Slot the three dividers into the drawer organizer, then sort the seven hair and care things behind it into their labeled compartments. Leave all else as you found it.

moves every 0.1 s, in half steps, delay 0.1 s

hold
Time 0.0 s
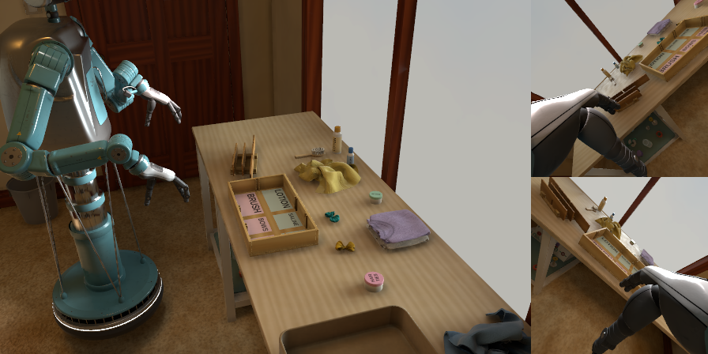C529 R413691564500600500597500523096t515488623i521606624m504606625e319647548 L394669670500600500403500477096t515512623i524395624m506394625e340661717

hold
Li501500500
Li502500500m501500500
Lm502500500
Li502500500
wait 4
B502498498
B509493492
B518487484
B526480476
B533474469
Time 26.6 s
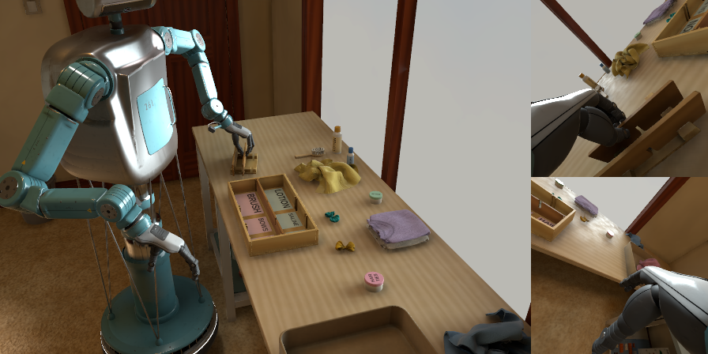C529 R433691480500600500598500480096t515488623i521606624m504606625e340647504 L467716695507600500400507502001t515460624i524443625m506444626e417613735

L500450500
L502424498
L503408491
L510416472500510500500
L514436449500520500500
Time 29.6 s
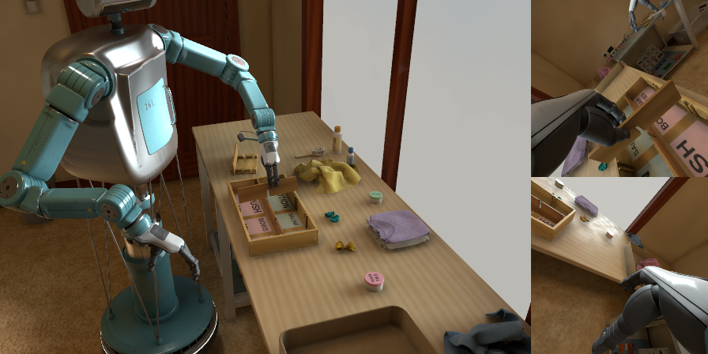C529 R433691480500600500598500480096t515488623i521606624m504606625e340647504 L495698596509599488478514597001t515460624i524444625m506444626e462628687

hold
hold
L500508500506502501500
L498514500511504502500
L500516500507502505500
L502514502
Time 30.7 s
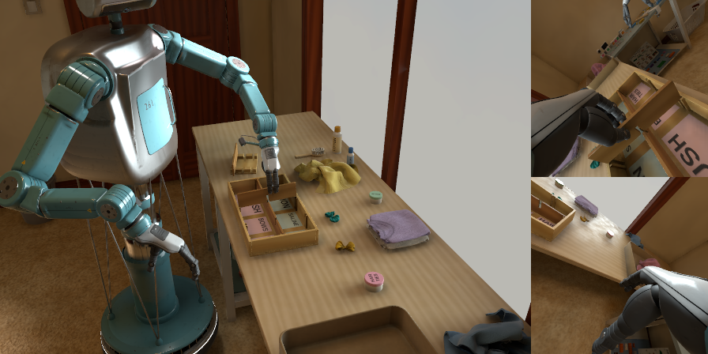C529 R433691480500600500598500480096t515488623i521606624m504606625e340647504 L495703596506600492479509597002t515461625i524444625m506444625e462629684

L500508500499500504500
L502508500497500507500
L504508499497500507500
L502506500499500504500
L502504502
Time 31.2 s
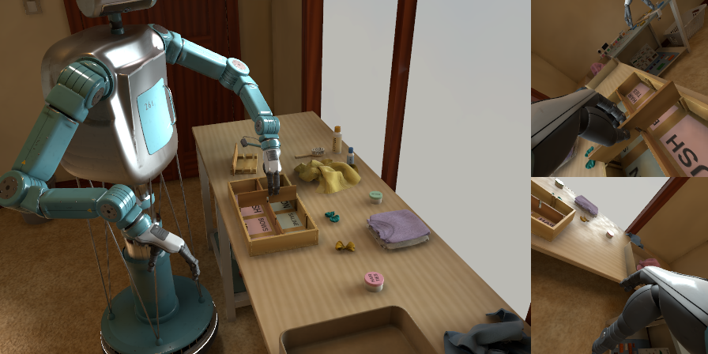C529 R433691480500600500598500480096t515488623i521606624m504606625e340647504 L495705596502600491479509597002t515461625i524444625m506444625e462630683

hold
hold
hold
L500504498506498499500t502482493i498508497m500509495
L499510496510498498500t503475489i497512496m499513493e510490484
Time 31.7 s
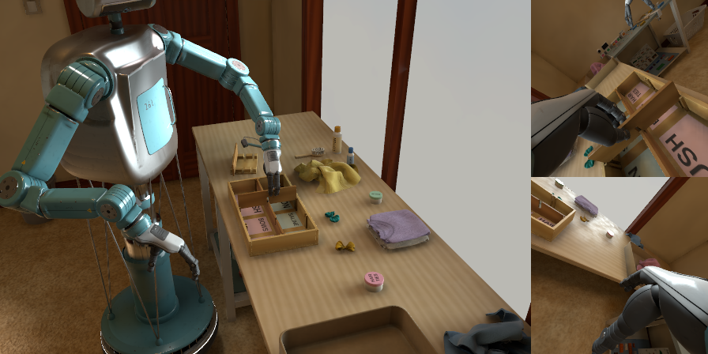C529 R433691480500600500598500480096t515488623i521606624m504606625e340647504 L495706596501600491479509597002t515461625i524444625m506444625e462630683

L499522496508498499500t503474488i497512495
L502534498
L500540500m500513493
L500536500
L500528500
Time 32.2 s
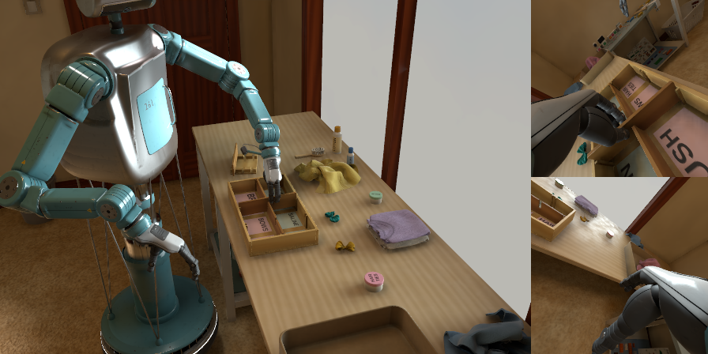C529 R433691480500600500598500480096t515488623i521606624m504606625e340646504 L495713596502600496477504597000t514460624i523444625m506445625e462632678

L500518500t502481492i499509497m499510495
Lt501493498i500503499m499503499
L498504500t500501500i500499500m499500500
Lt500501500i500498500m500499500
Lt500501500i500498500m500498500
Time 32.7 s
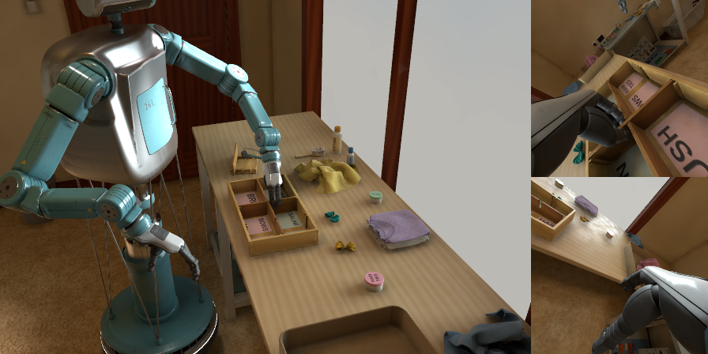C529 R433691480500600500598500480096t515488623i521606624m504606625e340646504 L496716596502600496477505597003t515462625i523444625m506444625e461634676

Lt500501500i500497500m500497500
L498502500t500507499i500493500m500494499
Lt500508499i500490500m500494499
Lt500506500i501490501m501496500
Li501492501
Li501494501
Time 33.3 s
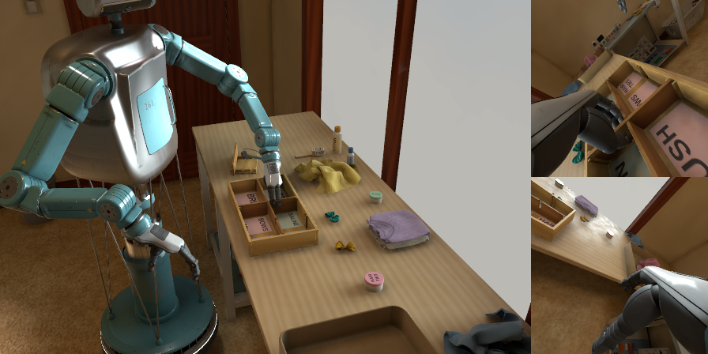C529 R433691480500600500598500480096t515488623i521606624m504606625e340646504 L495717596502600496477504597018t514469624i523435625m506437625e461634676

Lt501500500
Li501497500
Li501499500
Li501500500
L498496498i501501500
L498476500
L497454505i501501500
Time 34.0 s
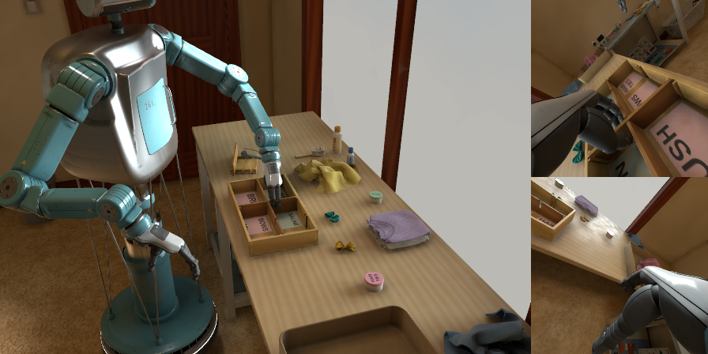C529 R433691480500600500598500480096t515488623i521606624m504606625e340646504 L496716596502600496477504597021t515470624i524432625m507437625e461634677

L490438524500494500500i501501501
L481436546500484500500i501502501
L475454569500474500500i500503500
L469474582498466500500i499504499
L464486591498462500500
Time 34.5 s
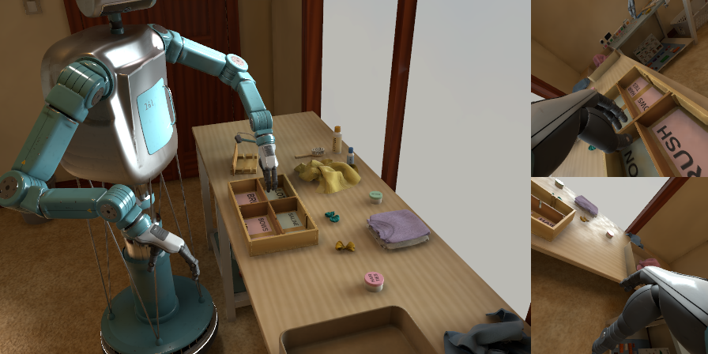C529 R433691480500600500598500480096t515488623i521606624m504606625e340646504 L492703605503600496467504594019t515470624i525434626m507437625e460628692

L463490595500462500500
L463490597500464500500
L465490595500464500500
L463492595498462500500
L463492595498462500500
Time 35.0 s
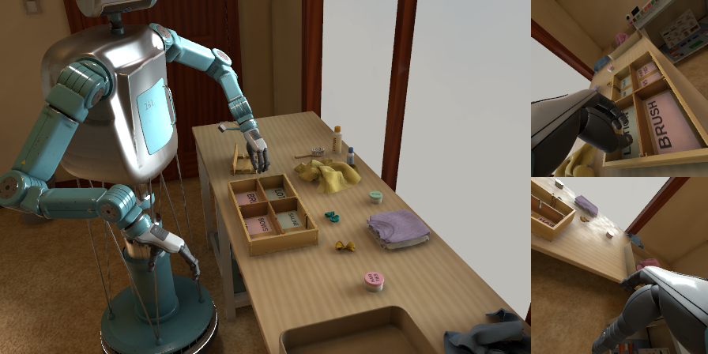C529 R433691480500600500598500480096t515488623i521606624m504606625e340646504 L482699630504600497437505578018t515470624i524436625m507437625e442628716

L463492595500464500500e441458559
L463492595500464500500
L463490595500462500500
L463490595500462500500
L463492595500462500500
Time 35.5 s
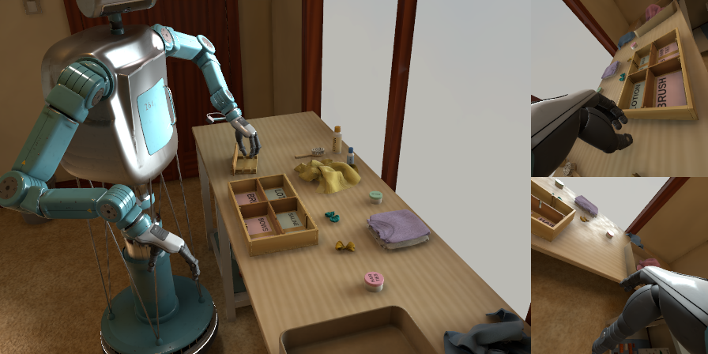C529 R433691480500600500598500480096t515488623i521606624m504606625e340647504 L473697656506600497414506551018t515470624i524436625m507437625e425617731

L463492595498462500500
L465490595498464500500
L465492593500464500500
L466500587500462500500
L470510578500464500500
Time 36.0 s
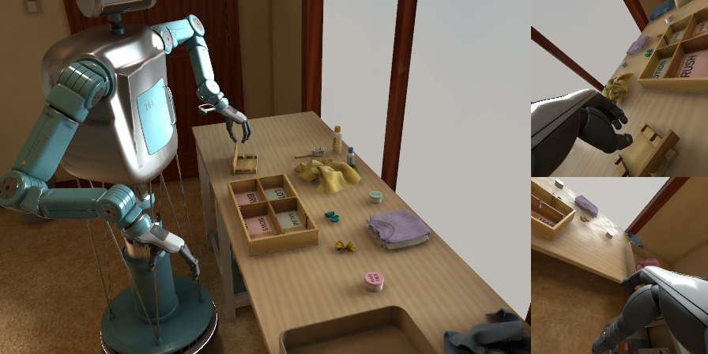C529 R433691480500600500598500480096t515488623i521606624m504606625e340647504 L463694682507600499402507520018t515470624i524436625m507437625e417598738

L479530556500476500500
L487546533
L494540515
L497526505
L498512500
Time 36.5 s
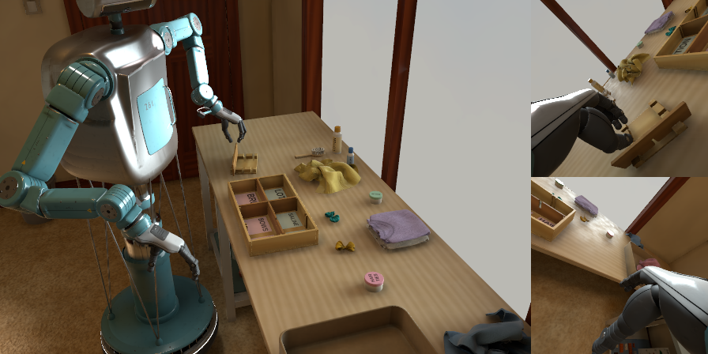C529 R433691480500600500598500480096t515488623i521606624m504606625e340647504 L458702695507600500400507502018t515470624i524436625m507437625e416598738

L500504498
hold
hold
L500522500500498500500
L498544500
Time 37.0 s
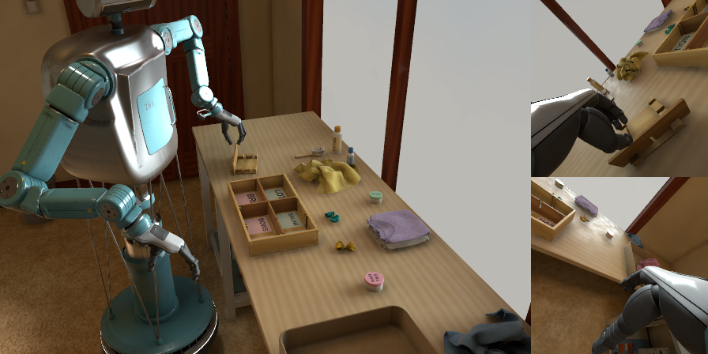C529 R433691480500600500598500480096t515488623i521606624m504606625e340647504 L458703695507600500400507502018t515470624i524436625m507437625e416599738

L498552498
L500548498
L500536500
L498524500
hold
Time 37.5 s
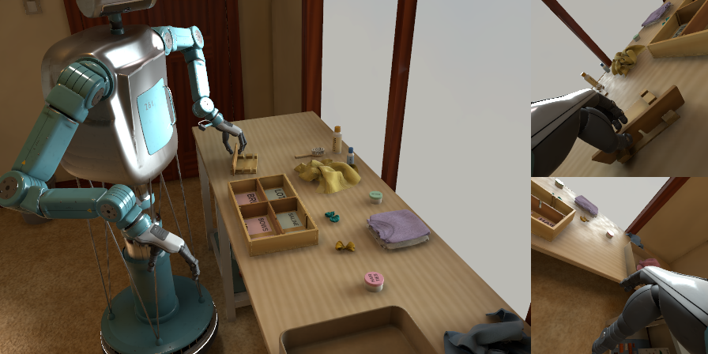C529 R433691480500600500598500480096t515488623i521606624m504606625e340647504 L458715695507600500400507502018t515470624i524436625m507437625e416610736

hold
L502500502
Lt500495500i500504500m500505500
L500500500
Lt500495500i500504500m500505500
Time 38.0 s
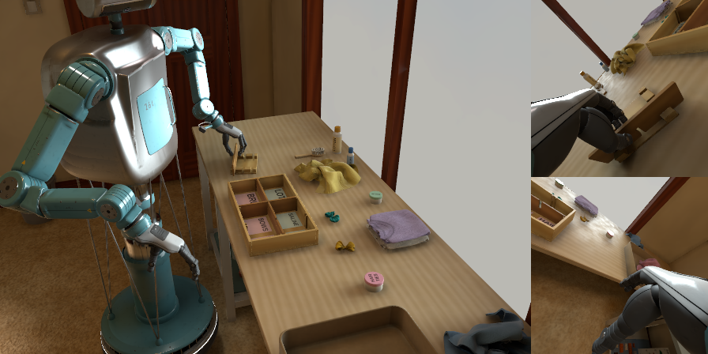C529 R433691480500600500598500480096t515488623i521606624m504606625e340647504 L458716695507600500400507502017t515469624i524437625m507438625e416611736

Lt500495500i500504500m500505500
Lt500495500i500504500m500505500
Lt500495500i500504500m500505500
Lt499500500i500505500m500501500
Lt500501499i500505500
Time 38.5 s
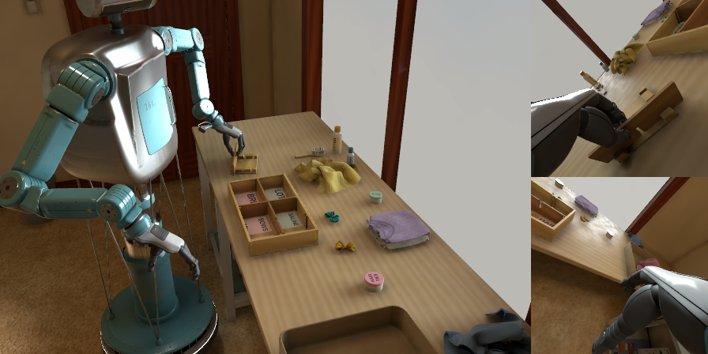C529 R433691480500600500598500480096t515488623i521606624m504606625e340647504 L458716695507600500400507502004t515463625i524443625m507444626e416611736

Lt500495499i499500500m499503499
Lt501490497i499501499m499504498
Lt501486496i499502498m499506497
Lt501486496i499505498
Lt501488496m500507497
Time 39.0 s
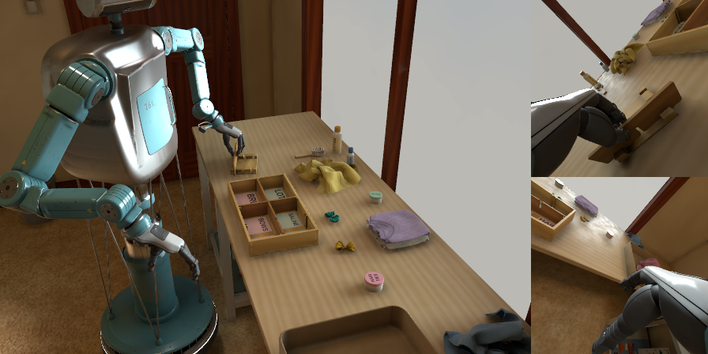C529 R433691480500600500598500480096t515488623i521606624m504606625e340647504 L458716695507600500400507502002t515462625i524444625m506445626e416611736

hold
hold
R500482500 L500480500
R500460500 L502456500
R500436500 L502428502
R500422500 L505410503
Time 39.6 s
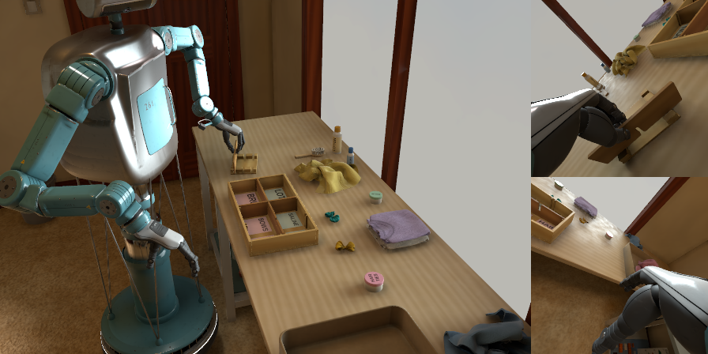C529 R433687480500600500598500480096t515488623i521606624m504606625e340646503 L458712695507600500400507502001t515461625i524445625m507445626e416607737

R500414500 L517404507
R500416500 L528406512
R500430500 L533406517e479410497
R500448500 L534406519
R500468500 L536408518
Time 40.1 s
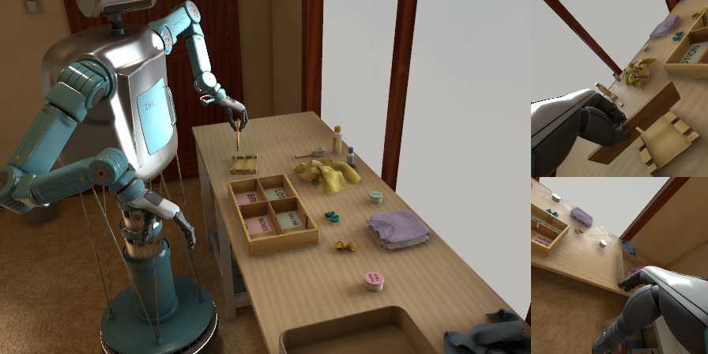C529 R433666480500600500598500480096t515488623i521606624m504606625e342640496 L463687698507600500400507502001t515461625i524444625m507445626e414584738

R500482500 L535408516
R500492500 L535408516
L533410517
L527426516
L522444512
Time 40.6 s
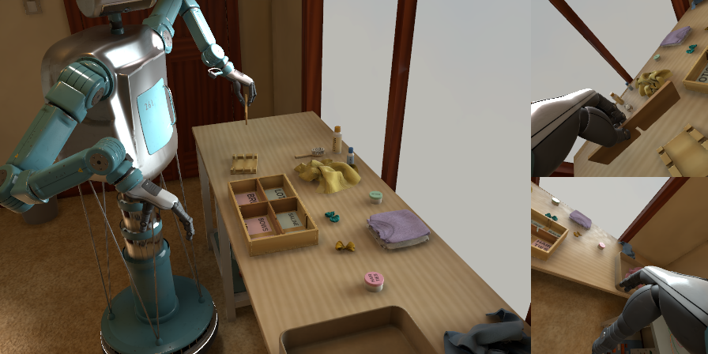C529 R433661480500600500598500480096t515488623i521606624m504606625e342638494 L472662702507600500400507502001t516461625i524444625m507445626e408561732

L515464508
L509480505
L504492501
hold
L500500500
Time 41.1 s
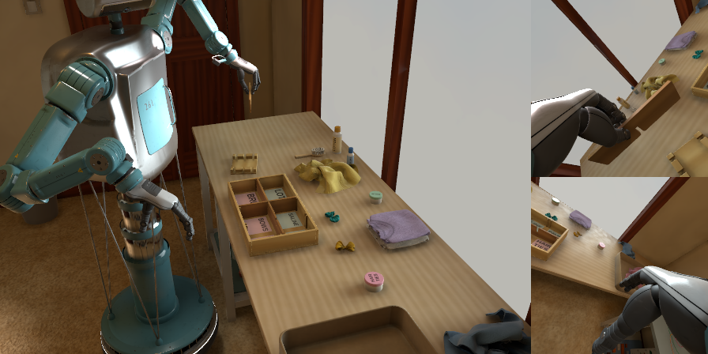C529 R433661480500600500598500480096t515488623i521606624m504606625e342638494 L476653704507600500400507502001t516461625i524444625m507445626e407552727

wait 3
R502502500 L500502500
R502510500e502514502 L500510500e496512501
R500522500e504526501 L500522500e492528503
R500534500e503536504 L500534500e491542506
R500542500e503542504 L500542500e491552508
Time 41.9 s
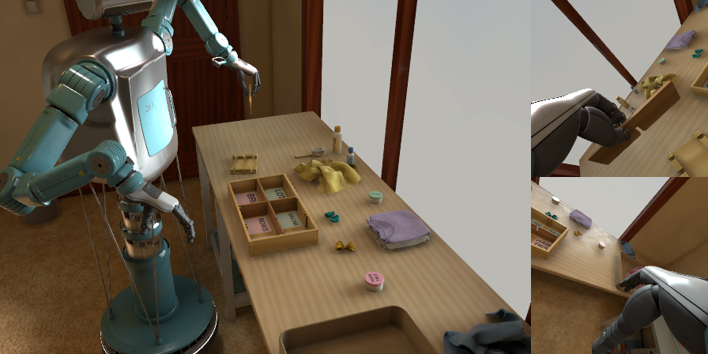C529 R433664480500600500598500480096t515488623i521606624m504606625e343641494 L476656704507600500400507501001t516461625i524444625m507445626e406555728

R500550500e501546506 L500550500e491560510
R500556500e501548508 L500554500500500502500e494564511
R500550500e503546506 L502548500e495556507
R500544500500500502500e505544503 L502542500e496546501
R500542500e505542503 L500542500e496544499
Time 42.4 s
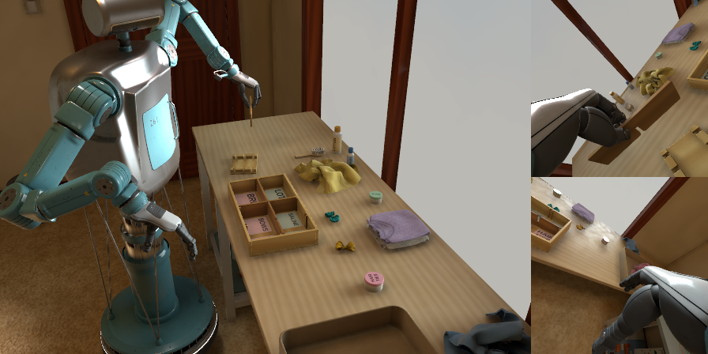C529 R433677480500600500598500480096t515488623i521606624m504606625e343653496 L476669704506600500400506502001t516461625i524444625m507445626e404571730

R500542500e503542504 L500542500e496544499
R500542500e501542506 L500544500e496546499
R500540500e501542506 L500540500e495542497
R500542500e501542506 L500540500e495542497
R500544500e501542506 L500542500t500489497e497544496
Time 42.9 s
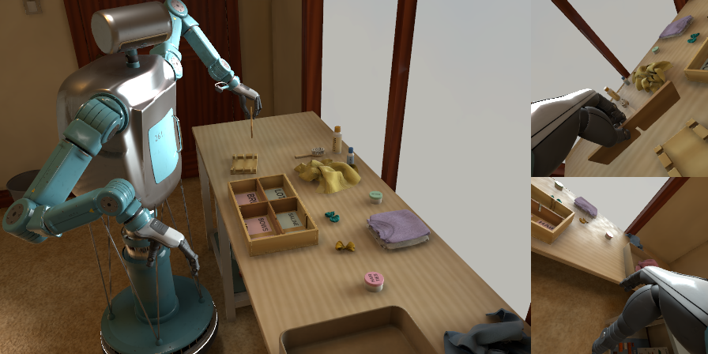C529 R433688480499600500598501480096t515488623i521606624m504606625e344665497 L476680704506600500400506502001t516461625i524444625m507445626e403583730

R500542500e501542506 L500542500e497544496
R500540500e501540506 L500542500e495542497
R500540500e501540506 L500540500e495542495
R500540500e501540506 L500540500e495542495
R500542500e501540508 L498542500e495542495
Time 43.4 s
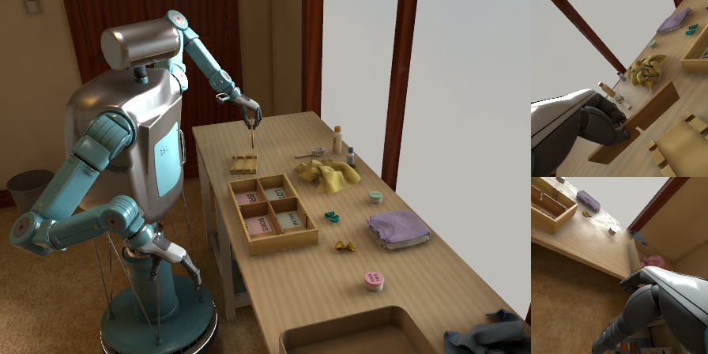C529 R433699480499600500598501480096t515488623i521606624m504606625e344676499 L476692704506600500400506502001t515462625i524445625m507446626e402595729

R500540500e501540508 L500540500e493542495
R500540500e501538508 L500538500e493542493
R500534500e501536506 L500534500e490536489
R500524500500500498500e501532504 L500524502e486532486
R498514500e500520502 L500514502500500498500e479530495
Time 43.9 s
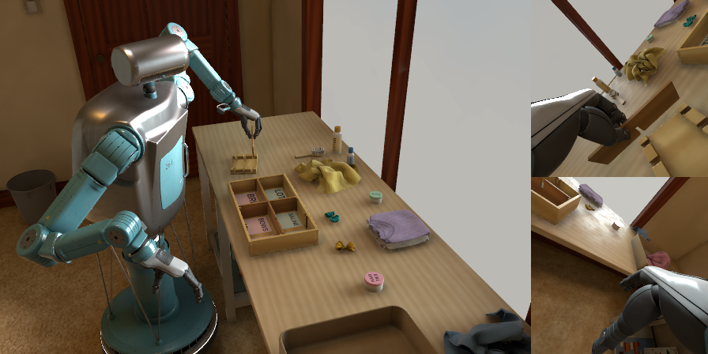C529 R433710480499600500598501480096t515488623i521606624m504606625e344686501 L476702704506600500400506502001t515462625i524445625m507446626e401606727

R498504500 Le482520503
L498500500
hold
hold
hold
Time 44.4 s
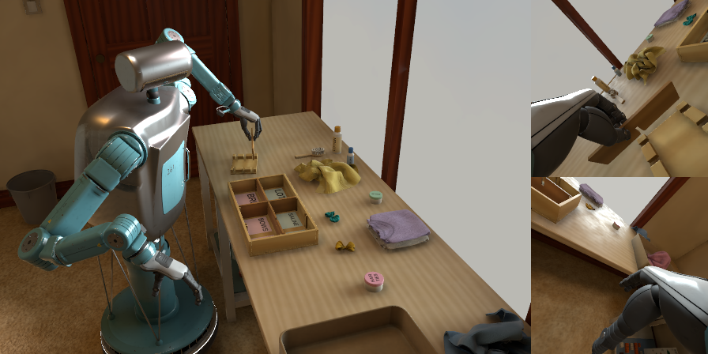C529 R433711480500600500598500480096t515488623i521606624m504606625e344689501 L476704704507600500400507502001t515462625i524445625m507446626e397610726

Le494508503
Le487518504
Le481526507
Le477532508
Le475534508
